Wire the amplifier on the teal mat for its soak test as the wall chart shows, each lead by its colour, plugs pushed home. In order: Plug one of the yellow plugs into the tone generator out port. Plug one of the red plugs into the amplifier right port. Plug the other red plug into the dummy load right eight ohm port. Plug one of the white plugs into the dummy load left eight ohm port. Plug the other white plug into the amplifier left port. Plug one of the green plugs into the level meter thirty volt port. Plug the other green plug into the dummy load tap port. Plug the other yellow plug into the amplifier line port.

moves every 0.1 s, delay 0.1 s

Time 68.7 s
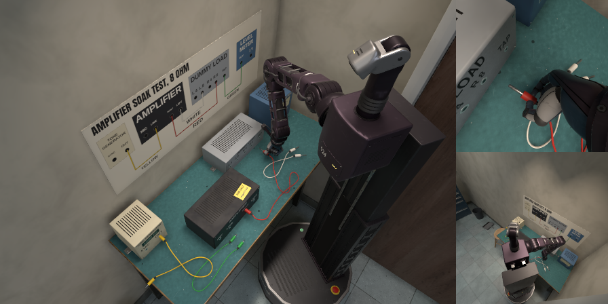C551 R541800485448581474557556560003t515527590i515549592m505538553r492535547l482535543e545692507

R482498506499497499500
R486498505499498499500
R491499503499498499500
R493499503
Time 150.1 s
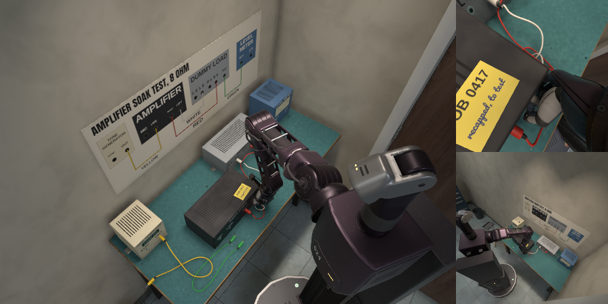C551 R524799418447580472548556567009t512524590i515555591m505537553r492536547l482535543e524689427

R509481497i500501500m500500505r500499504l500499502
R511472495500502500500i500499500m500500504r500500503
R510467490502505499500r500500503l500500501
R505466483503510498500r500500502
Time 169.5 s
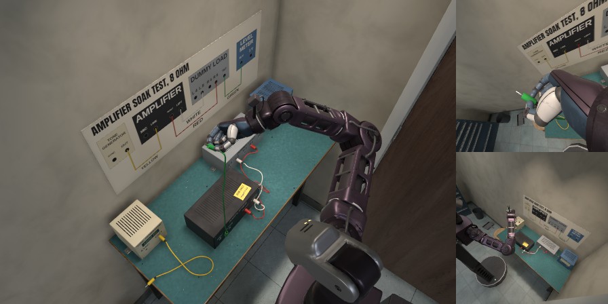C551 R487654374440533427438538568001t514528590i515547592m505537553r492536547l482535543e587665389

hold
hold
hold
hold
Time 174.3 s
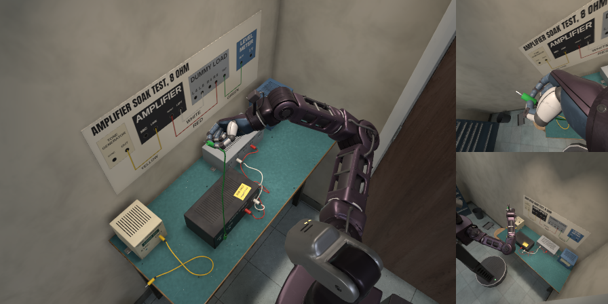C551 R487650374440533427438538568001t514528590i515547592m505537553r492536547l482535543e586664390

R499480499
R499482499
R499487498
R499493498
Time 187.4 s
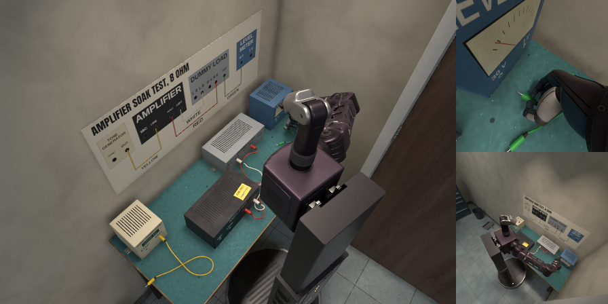C551 R571800526459590487561538570001t515528590i515547592m505537553r492536547l482535543e609711473

R488498515502501501500
R489498514
R491499510501500501500
R494499506501500501500
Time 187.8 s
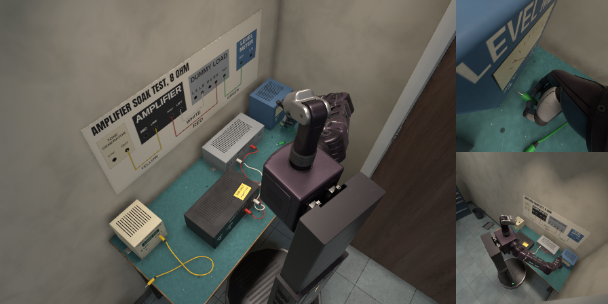C551 R567799533457590489561537570001t515528590i515547592m505537553r492536547l482535543e604713475

R494499504
R495499503
R495499503
R496499502
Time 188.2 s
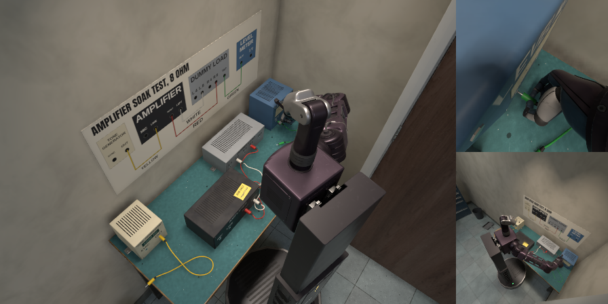C551 R565799535456589490561537570001t515528590i515547592m505537553r492536547l482535543e602714475

hold
hold
R494499502t502518489i504482486
R491499503t502519488i505481485
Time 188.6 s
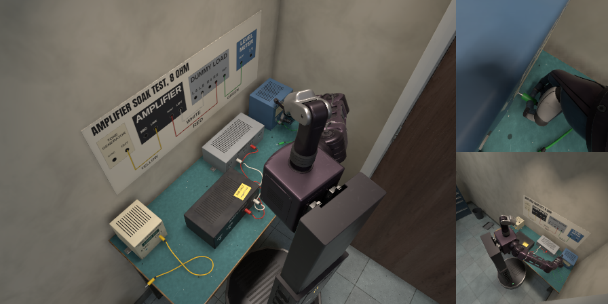C551 R565799535457590490561537570001t514528590i515547592m505537553r492536547l482535543e601714476

R489499505i505481484
R489499505
R487498506
R486498507
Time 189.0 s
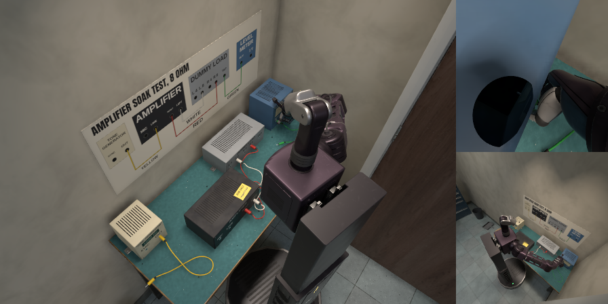C551 R563799536457590490561537570001t512529590i515547592m505537553r492536547l482535543e598715476

R487498506
hold
hold
R492498502t505514493i504484489
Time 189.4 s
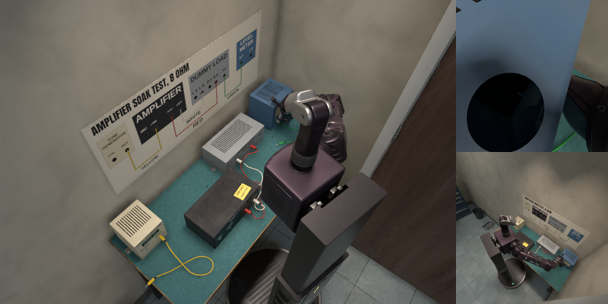C551 R562799537457590490561537570000t510529589i515547592m505537553r492536547l482535543e597715477

R493498501t502505498i501494497e497497503
R494498500t500499500i500501500
R495498499t500496500i500503500
R498500497t500494500i500504499
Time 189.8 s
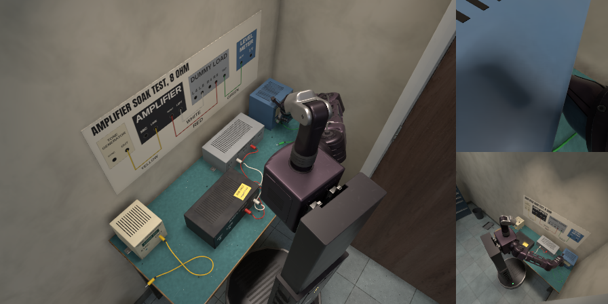C551 R561799538456589490561537570001t510529589i515549593m505537553r492536547l482535543e597714477

R501499496t501491501i499508499m500499504r500498502l500500502
R502496496t503496501i499508499m500500505r500499503l500499502
R503491496m500500505r500498506l500498505
R506482495t503501500i500501500m500500505r500499504l500499503
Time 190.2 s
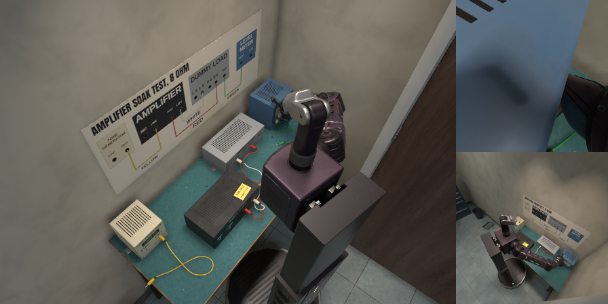C551 R561798537456589490561537570013t513522590i514558591m505537557r492535550l482534545e599713477

R509473494500499500500i500498500m500500504
R510466491501496499500t501500500m500500504r500500502l500500501
R509465486502492498500l500500501
R506471483504486497500r500500502
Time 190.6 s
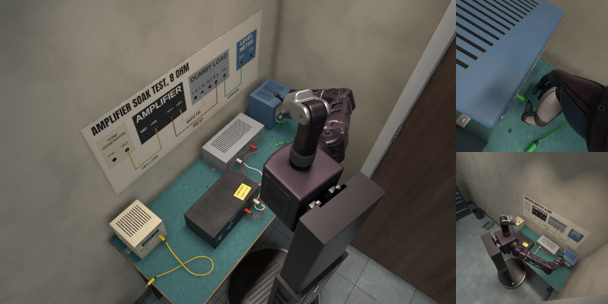C551 R565788534458590490559536573011t514522590i514557591m505537562r492534553l482533547e606708475

R504479482505481497500r500500502l500500501
R501490481506478497500l501500501
R500498481507477497500l501500501
R499504480507476497500l501500501
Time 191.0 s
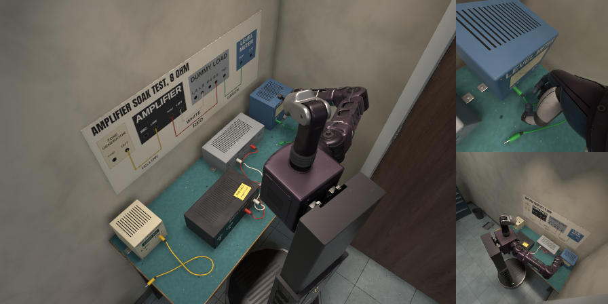C551 R567781526466593487535526590011t514522590i514556591m505537562r492534555l482533549e618702470

R499507481508476498500l500500501
R500509480508476499500
R500510480508476499500
R500513480508476500500
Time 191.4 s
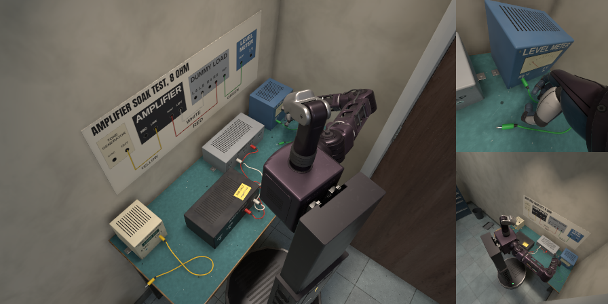C551 R567784519473595487504515599011t514522590i514556591m505537562r492534555l482533550e623702466

R500517481508476501500
R500521481508477501500
R500523483507480501500
R500520487505485502500
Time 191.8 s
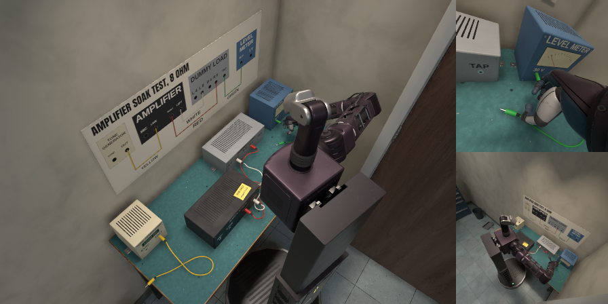C551 R567791513476596489476505597011t514522590i514556591m505537562r492534555l482533550e625703465

R499515491503490502500
R499508495502495501500
R499503497501498500500
hold
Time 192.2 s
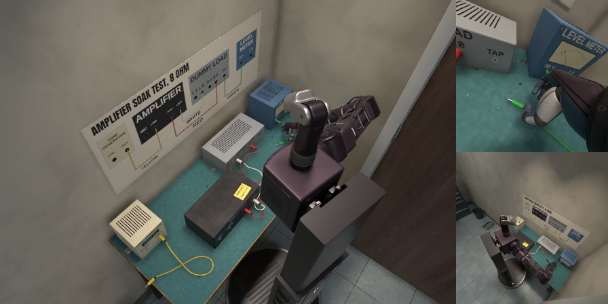C551 R567796510475596490463500593011t514522590i514556591m505537562r492534555l482533550e625707464

hold
R500499500
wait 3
R498503499
R497508499
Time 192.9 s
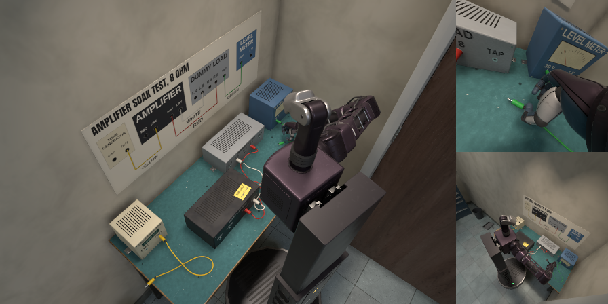C551 R567797510475596490463500593011t514522590i514556591m505537562r492534555l482533550e624707464

R495514499
R494519499500499500500
R494522499
R495521499
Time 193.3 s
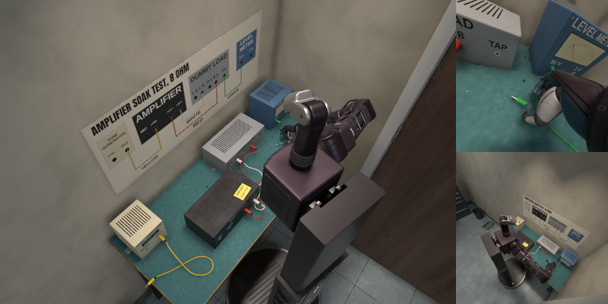C551 R566803509476596490462500593011t514522590i514556591m505537562r492534555l482533550e622711464

R497517499
R499512499
hold
hold
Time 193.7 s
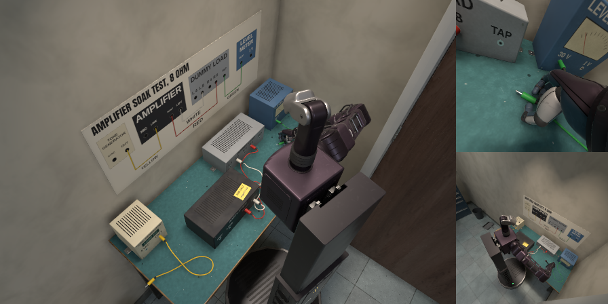C551 R565809509476596490462500593011t514522590i514556591m505537562r492534555l482533550e620717464

R499499500
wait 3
Rt500505500i500495500
hold
hold
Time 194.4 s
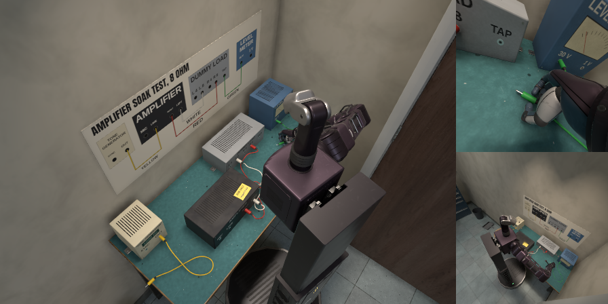C551 R565809509476596490462500593009t514524590i515554591m505537562r492534555l482533550e619718464

Ri500495500
Ri500495500
Rt500501500
Rt500500499i500498499
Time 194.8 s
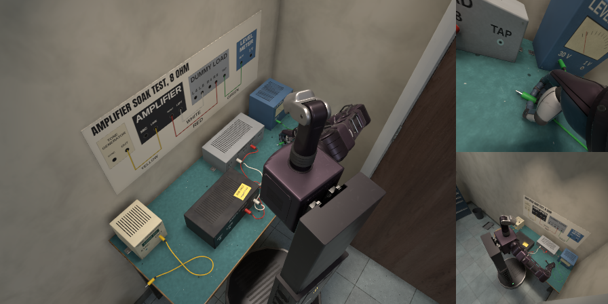C551 R565809510476596490462500593003t514527591i515549592m505537562r492534555l482533550e619718464

Rt501507496i501492495m500500498r500500498l500500499
R499500499t502514492i503487491m500500497l500500498
Rt502515491i503486490r500500497l501500498
Rt502516492i503485491m500500497l501501498
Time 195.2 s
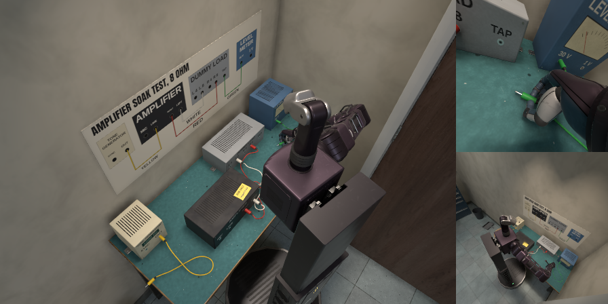C551 R565809509476596490462500593001t514528589i516547590m506537560r492534554l482533548e619718464

Rr500500498l501501498
Rm500500497r500500498
Rt502516491r500500498l500500498
hold
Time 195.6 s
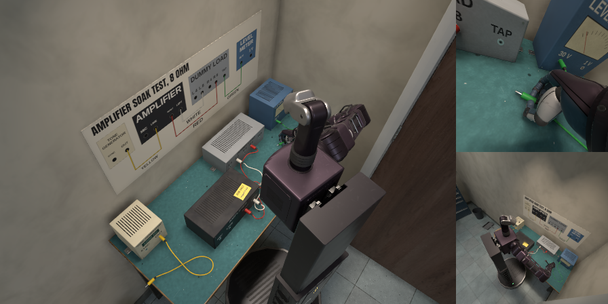C551 R565809509476596490462500593001t514529590i516547591m506537557r492534551l483534546e619718464

Rm500500498r500500498l500500498
R499498499
R499492500
R499483500m500500498r500501498l500501499e502484505
R498472498498504499500e505474506
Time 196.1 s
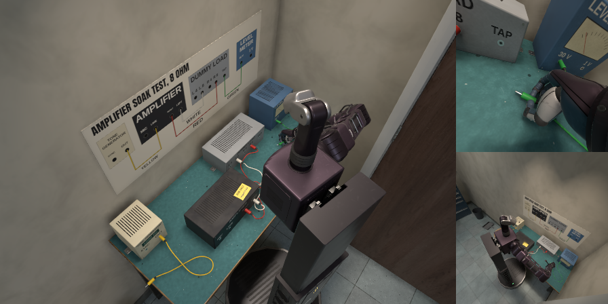C551 R565808510476596490462500593000t514529590i516547591m506537555r492534549l482534544e620715465

R496464496496508498500e508468504
R495464493493514497500
R493468492490518497500
R492476490488521497500t503516491m500501499r499501499l500500499
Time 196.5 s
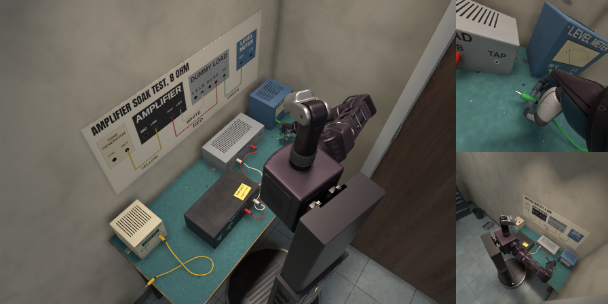C551 R563794508476596487476507597001t514529590i516547591m506537553r492535548l482535543e623705466

R490482489487522497500
R490488489488522499500
R490491490488523500500
R491494490488523501500
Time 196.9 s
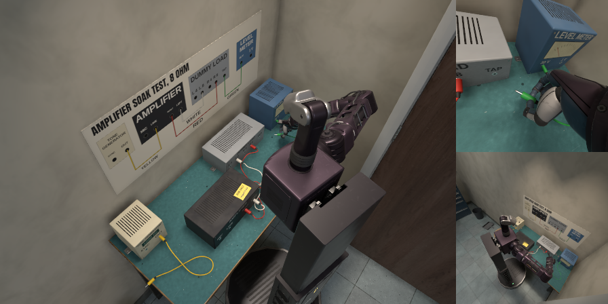C551 R560787504473594478506524597001t515529590i516547591m506538553r491536547l482535543e621703467

R491495490487522501500
R491496490487522502500
R491499489488523503500
R492506490489522505500
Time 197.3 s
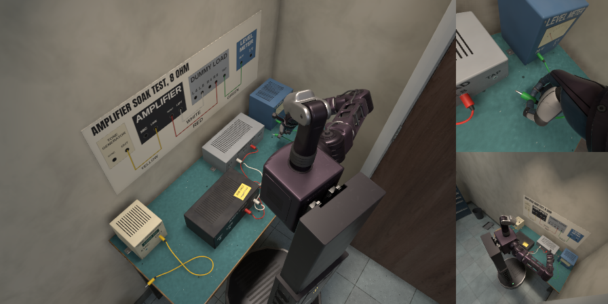C551 R557786500465589473532539586001t515529590i516547591m506538553r491536547l482535543e619704469

R492513490490522505500
R491522493492518504500
R491528496494513504500e484512507
R493528499496508502500
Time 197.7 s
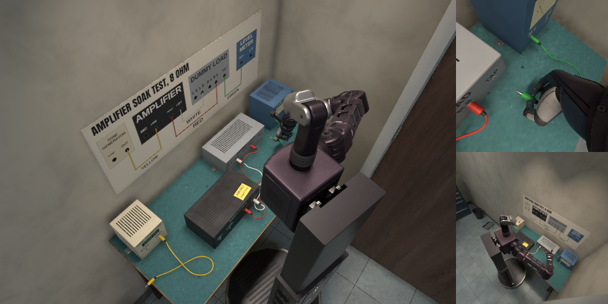C551 R553790497451583473552552568001t515529590i516547591m506538553r491536547l482535543e616707470

R495522501
R497512501500501500500
R499504500
hold
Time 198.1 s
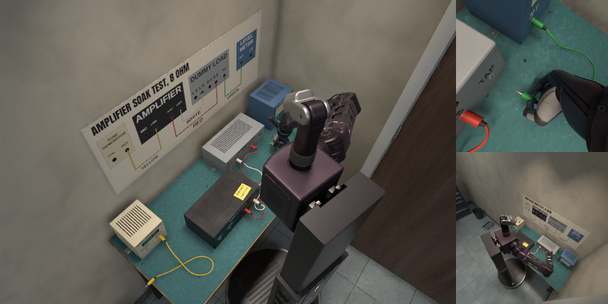C551 R551800497447581474555556562001t515529590i516547591m506538553r491536547l482535543e611711472

hold
hold
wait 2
R497500501
R494500503500501500500
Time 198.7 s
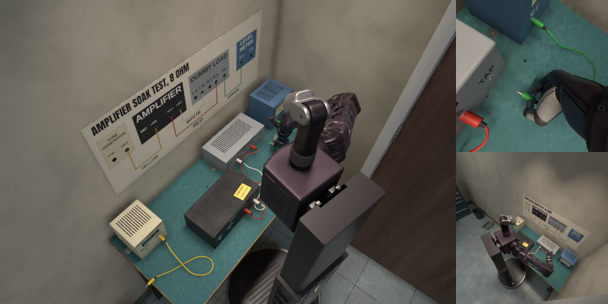C551 R551800497447581474555556562001t515529590i516547591m506538553r491536547l482535543e610711473

R489499507499502499500
R486499509499503499500
R484499511499503499500
R485499510499503499500
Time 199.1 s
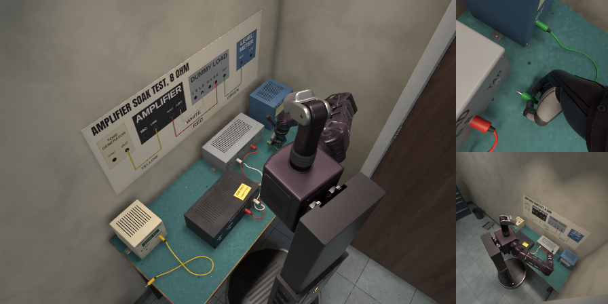C551 R546800500447581475557556559001t515529590i516547591m506538553r491536547l482535543e605712475

R488499508500502499500
R491499505500501499500
R494499504
R494499503
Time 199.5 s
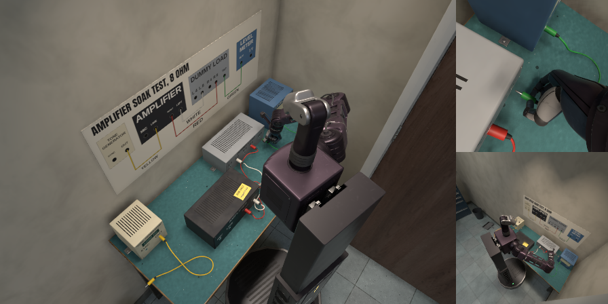C551 R542799504448581475560556558001t515529590i516547591m506538553r491536547l482535543e602713476

R495499504
R495499503
R496499502
hold
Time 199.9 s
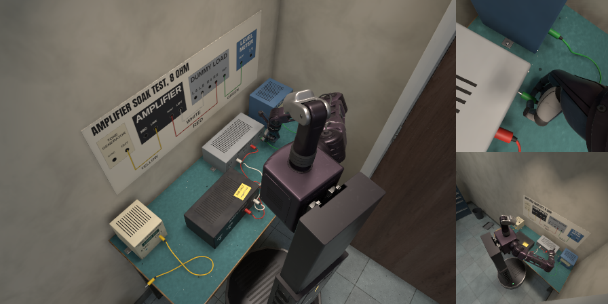C551 R540799505448582475560556557001t515529590i516547591m506538553r491536547l482535543e600714476

hold
hold
R494499502t504518489i504483487
R491499504t504519489i504482487
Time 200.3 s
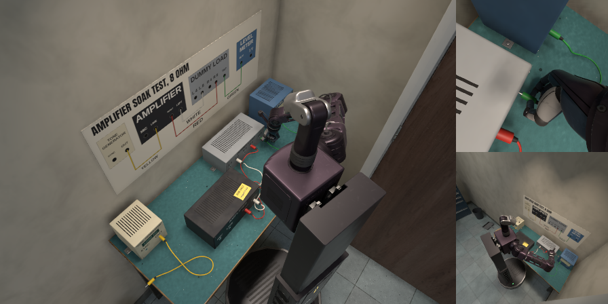C551 R540799505448582475560556557001t514529590i516547591m506538553r491536547l482535543e599714476

R489499506
R489498506
R487498507
R486498508
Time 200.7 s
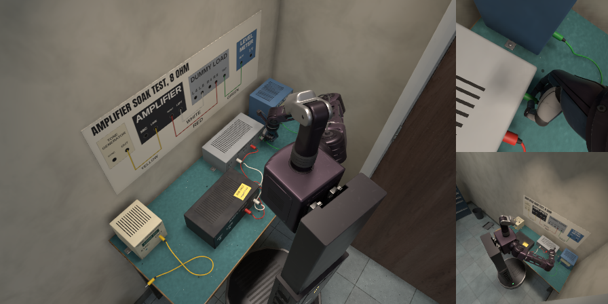C551 R539799507448582475560556557000t513530589i515547591m506538553r491536547l482535543e597715477

R487499507
Rt505518489i505481486
hold
hold
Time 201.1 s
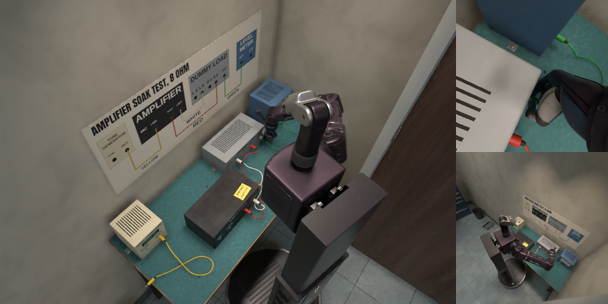C551 R538800508448582475560556557000t511530589i515547592m506538553r491536547l482535543e596715477

R492498503t503510495i502489494
R493498501t501500500i500499500
R494498500t501498500i500502500
R496499499t501495500i499503499
R499500497t501491502i499507499m500499502r500500501l500500501
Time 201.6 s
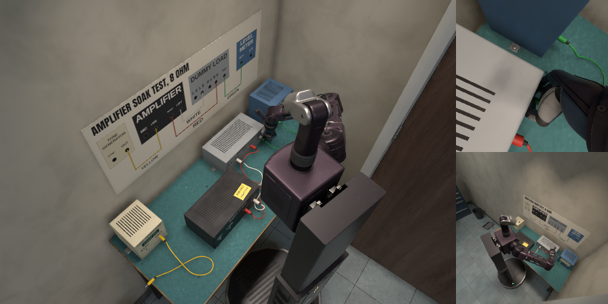C551 R536799508448582475560556557002t511529589i515551593m506538553r491536547l482535543e596715477

R502499495t502494501i499507499m500500505r501497503l500498504
R504496496i499506499m500500506r500499505l500499503
R505492498t502500500i499502500m500500505r500499503l501498505
R507483498i500499500m500500504r500500502
